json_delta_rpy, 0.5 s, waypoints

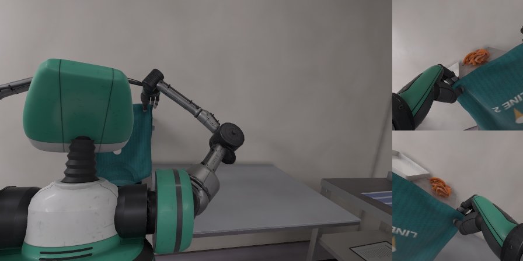R 566 -133 1252, 47 5 -88, 88 -2 47, 3, tips 14 42 122, 19 60 125, 4 60 125, -12 56 122, -28 57 109. L 563 78 1252, 48 -8 -87, -88 -4 -48, 1, tips 20 -43 122, 21 -61 126, 4 -56 125, -13 -51 122, -28 -54 109. Base. Camera -397 -126 1354, 95 -24 -19, -23 -97 9

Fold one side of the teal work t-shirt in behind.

{"right": {"position": {"x": -1.3, "y": -2.2, "z": 0.6}, "rotation": {"roll": 0.2, "pitch": -0.1, "yaw": 0.0}, "grip": 0.00, "thumb": {"thumb_x": 5.2, "thumb_y": 26.3, "thumb_z": -13.6}, "index": {"index_x": 0.3, "index_y": -17.9, "index_z": -7.2}, "middle": {"middle_x": 0.4, "middle_y": -8.5, "middle_z": -3.9}, "ring": {"ring_x": 0.2, "ring_y": -2.0, "ring_z": -0.8}, "little": {"little_x": 0.1, "little_y": 0.0, "little_z": 0.0}}, "left": {"position": {"x": -1.3, "y": -2.2, "z": 1.0}, "rotation": {"roll": 0.1, "pitch": -0.1, "yaw": 0.0}, "grip": 0.00, "thumb": {"thumb_x": -0.6, "thumb_y": -26.0, "thumb_z": -14.0}, "index": {"index_x": -1.0, "index_y": 21.0, "index_z": -8.0}, "middle": {"middle_x": 0.7, "middle_y": 8.6, "middle_z": -4.6}, "ring": {"ring_x": 0.0, "ring_y": -0.8, "ring_z": 0.0}, "little": {"little_x": 1.0, "little_y": 1.0, "little_z": 0.0}}, "base": {"forward": -0.1, "left": -0.4, "turn_left": 0.0}}
